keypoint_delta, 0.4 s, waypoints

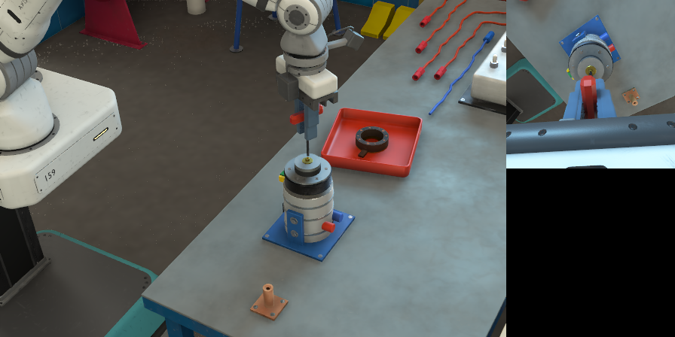R 44 745 1062, -1 100 0, 51 0 -86, 13. Camera 971, -4 61 79, 100 6 0

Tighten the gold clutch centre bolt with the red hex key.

R501500498495499473502500527
